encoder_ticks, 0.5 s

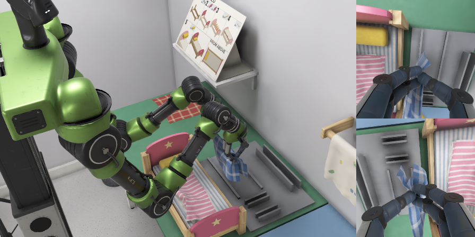R joints -19 18 106 -12 -86 -165, 584 -71 243, 0 0 -100, -100 -1 0, 0, tips 0 -9 143, 12 5 144, -12 0 145. L joints -16 16 109 -10 -87 -167, 578 100 244, 0 0 -100, 100 1 0, 0, tips 0 12 142, 12 2 143, -12 3 144. Torso joints 678. Base. Camera 23 -1041 1292, 27 74 -61, 91 -40 -8
1827,2252,3258,1912,1073,176,0,0,-9,143,12,5,144,-12,0,145,1870,2229,3293,1930,1064,152,0,0,12,142,12,2,143,-12,3,144,678,0,0,2048

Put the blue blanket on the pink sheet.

1824,2253,3257,1908,1072,178,0,0,8,133,12,-7,138,-12,-14,137,1874,2227,3295,1934,1064,150,0,0,-3,135,12,11,138,-12,15,138,678,2,-63,2047
